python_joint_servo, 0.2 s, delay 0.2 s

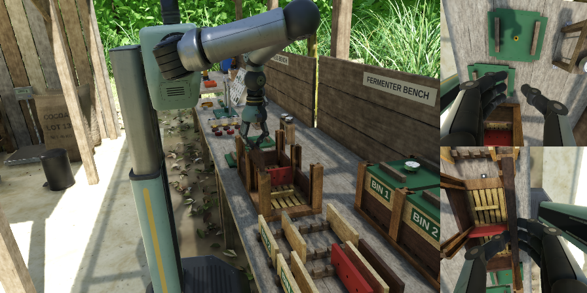R joints 105 18 -113 135 -70 3 18, 304 -91 252, -7 -8 -99, -99 -10 8, 8, tips 0 -13 144, 23 12 146, 0 12 146, -23 13 146. L joints 109 78 -126 115 -73 -4 -48, 405 433 218, 0 1 -100, 99 10 0, 24, tips 0 22 145, 23 -20 147, 0 -20 147, -23 -20 147. Torso joints 842. Base. Camera 152 -1165 690, 2 93 -38, 99 -6 -8
right.servo_j([1.825, 0.313, -1.967, 2.364, -1.225, 0.050, 0.322])
right.gripper.move(0.008)
right.move_thumb(0.000, -0.013, 0.144)
right.move_index(0.023, 0.012, 0.146)
right.move_middle(0.000, 0.012, 0.146)
right.move_ring(-0.023, 0.013, 0.146)
left.servo_j([1.911, 1.353, -2.191, 2.013, -1.281, -0.066, -0.838])
left.gripper.move(0.024)
left.move_thumb(0.000, 0.022, 0.145)
left.move_index(0.023, -0.020, 0.147)
left.move_middle(0.000, -0.020, 0.147)
left.move_ring(-0.023, -0.020, 0.147)
torso.move(0.842)
base.move(0.000, 0.000, 0.000)

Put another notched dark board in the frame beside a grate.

right.servo_j([1.802, 0.345, -1.984, 2.371, -1.202, 0.005, 0.294])
right.gripper.move(0.000)
right.move_thumb(0.000, 0.015, 0.127)
right.move_index(0.023, -0.004, 0.139)
right.move_middle(0.000, -0.004, 0.139)
right.move_ring(-0.023, -0.002, 0.139)
left.servo_j([1.910, 1.355, -2.191, 2.011, -1.280, -0.066, -0.842])
left.move_index(0.023, -0.021, 0.147)
left.move_middle(0.000, -0.021, 0.147)
left.move_ring(-0.023, -0.021, 0.147)
